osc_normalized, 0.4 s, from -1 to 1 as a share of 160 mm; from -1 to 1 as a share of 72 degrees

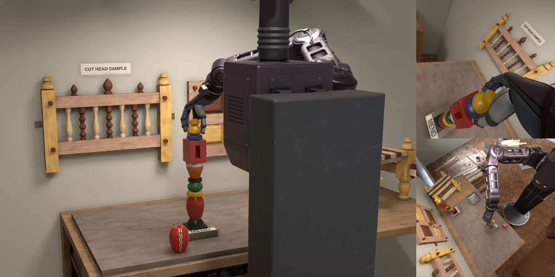R 596 -61 352, 0 0 -100, 90 43 0, 48, tips 12 8 105, 20 70 105, 5 69 105, -8 35 51, -18 34 47. Base. Camera -898 576 631, 89 -41 -19, -42 -91 0

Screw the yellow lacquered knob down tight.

[-0.005, 0.008, 0.001, -0.006, -0.001, 0.545, -0.06, -0.001, 0.029, 0.000, -0.003, -0.017, 0.000, 0.000, -0.013, 0.000, 0.001, -0.003, 0.023, -0.001, -0.004, 0.017, 0.000, 0.000, 0.000]
